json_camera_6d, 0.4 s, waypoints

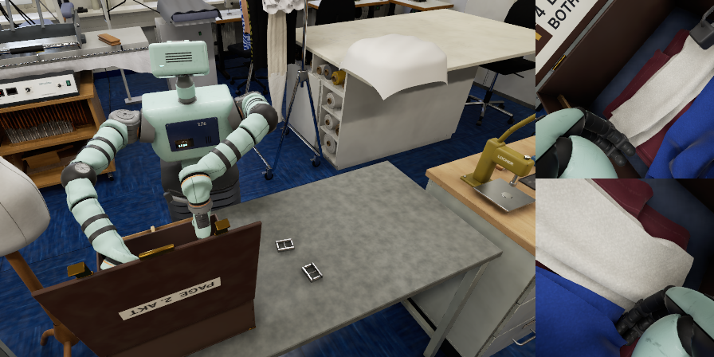R -386 343 1036, -13 18 98, 4 98 -17, 25, tips 13 20 104, 18 59 105, 3 58 105. L -196 171 1007, -16 44 88, -34 -86 37, 29, tips 13 -18 104, 18 -60 105, 3 -60 105. Base. Camera 935, -2 -80 -61
{"right": {"position": [-0.386, 0.343, 1.036], "rotation": [0.991, -0.017, 0.134, 0.040, 0.984, -0.171], "gripper": 0.025, "thumb": [0.013, 0.020, 0.104], "index": [0.018, 0.059, 0.105], "middle": [0.003, 0.058, 0.105]}, "left": {"position": [-0.196, 0.171, 1.007], "rotation": [-0.925, 0.242, -0.292, -0.343, -0.865, 0.367], "gripper": 0.029, "thumb": [0.013, -0.018, 0.104], "index": [0.018, -0.060, 0.105], "middle": [0.003, -0.060, 0.105]}, "base": [0.000, 0.000, 0.000]}

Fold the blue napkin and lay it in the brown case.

{"right": {"position": [-0.386, 0.341, 1.038], "rotation": [0.990, -0.029, 0.136, 0.052, 0.984, -0.172], "gripper": 0.026, "thumb": [0.013, 0.020, 0.104], "index": [0.018, 0.059, 0.105], "middle": [0.003, 0.059, 0.105]}, "left": {"position": [-0.196, 0.171, 1.007], "rotation": [-0.925, 0.243, -0.292, -0.343, -0.865, 0.367], "gripper": 0.029, "thumb": [0.014, -0.017, 0.104], "index": [0.018, -0.060, 0.105], "middle": [0.003, -0.060, 0.105]}, "base": [0.000, 0.000, 0.000]}
